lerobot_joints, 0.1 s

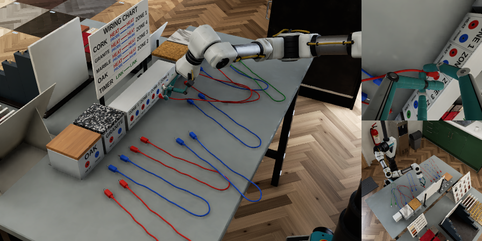R joints 70 22 -65 91 43 -93 63, 752 -75 70, 45 -4 -89, 89 -8 45, 24, tips 0 37 173, 7 5 199, -7 6 200. Torso joints 331. Base. Camera 284 1056 936, 27 -73 -62, -94 -35 0
{"j1.pos": 69.7, "j2.pos": 21.9, "j3.pos": -65.5, "j4.pos": 91.4, "j5.pos": 43.5, "j6.pos": -93.3, "j7.pos": 63.0, "grip.pos": 14, "thumb_x.pos": 0.0, "thumb_y.pos": 37.1, "thumb_z.pos": 173.0, "index_x.pos": 6.9, "index_y.pos": 5.4, "index_z.pos": 199.4, "middle_x.pos": -7.2, "middle_y.pos": 5.7, "middle_z.pos": 199.6, "t1.pos": 330.9, "forward.pos": 0.0, "left.pos": 0.0, "turn_left.pos": 0.0}

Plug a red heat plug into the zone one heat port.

{"j1.pos": 72.0, "j2.pos": 13.7, "j3.pos": -68.5, "j4.pos": 84.4, "j5.pos": 42.1, "j6.pos": -92.8, "j7.pos": 66.0, "grip.pos": 14, "thumb_x.pos": 0.0, "thumb_y.pos": 37.3, "thumb_z.pos": 172.2, "index_x.pos": -8.0, "index_y.pos": 4.1, "index_z.pos": 194.0, "middle_x.pos": 7.9, "middle_y.pos": 4.4, "middle_z.pos": 194.3, "t1.pos": 330.5, "forward.pos": 0.1, "left.pos": -0.1, "turn_left.pos": 0.0}
